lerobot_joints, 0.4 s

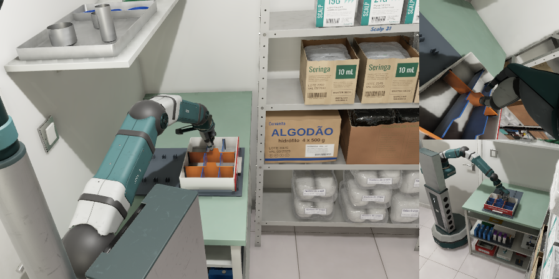R joints 86 62 61 17 -14, 113 -759 101, -14 -8 -99, 25 -97 5, 6, tips 15 32 125, 16 62 125, 6 43 73. Torso joints 709. Base. Camera -416 407 920, 35 -77 -53, -93 -37 -8
{"j1.pos": 86.5, "j2.pos": 61.6, "j3.pos": 60.6, "j4.pos": 17.1, "j5.pos": -13.7, "grip.pos": 6, "thumb_x.pos": 15.1, "thumb_y.pos": 31.6, "thumb_z.pos": 124.6, "index_x.pos": 15.7, "index_y.pos": 61.9, "index_z.pos": 125.2, "middle_x.pos": 6.5, "middle_y.pos": 43.2, "middle_z.pos": 73.4, "t1.pos": 709.4, "forward.pos": 0.0, "left.pos": 0.0, "turn_left.pos": 0.0}

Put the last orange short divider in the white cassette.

{"j1.pos": 86.5, "j2.pos": 46.1, "j3.pos": 77.8, "j4.pos": 15.3, "j5.pos": -13.7, "grip.pos": 34, "thumb_x.pos": 15.1, "thumb_y.pos": 13.6, "thumb_z.pos": 124.5, "index_x.pos": 15.0, "index_y.pos": 79.8, "index_z.pos": 125.2, "middle_x.pos": 6.5, "middle_y.pos": 43.2, "middle_z.pos": 73.9, "t1.pos": 709.4, "forward.pos": 0.0, "left.pos": 0.0, "turn_left.pos": 0.0}
